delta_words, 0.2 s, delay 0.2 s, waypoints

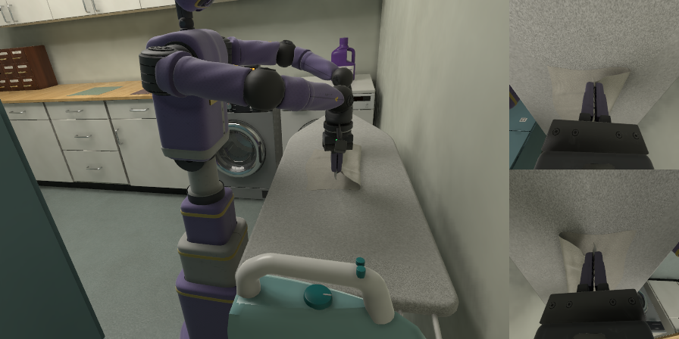R 181 366 742, -1 100 1, -100 -1 4, 2. L 254 366 990, 0 100 0, 96 0 -29, 2. Camera 1307, -4 43 90, 100 9 0

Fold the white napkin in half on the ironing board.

R left 43 down 20 away 8 ccw 2 tipleft 7 close 2 L left 44 down 24 away 11 tipaway 0 open 3
